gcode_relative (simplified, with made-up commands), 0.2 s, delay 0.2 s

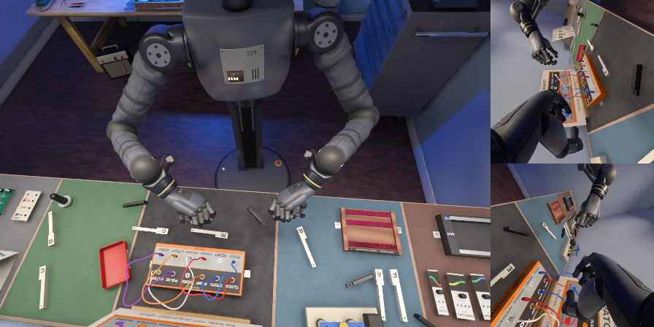R 515 -179 246, 58 -1 -82, 16 98 10, 15, tips 17 26 106, 17 68 108, 7 44 74, -10 40 66, -21 39 59. L 523 84 220, 61 -6 -79, -6 99 -12, 15, tips 17 -26 107, 17 -68 108, 6 -43 74, -10 -40 66, -21 -40 59. Base. Camera 698 -14 944, -47 -1 -88, 8 99 -6

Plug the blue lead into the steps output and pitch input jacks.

T1 G91 G1 X-3.4 Y2.8 Z11.0 A0.2 B2.0 C-1.3 S15.2
T2 G91 G1 X-6.0 Y26.4 Z20.7 A-0.1 B2.6 C2.9 S16.0
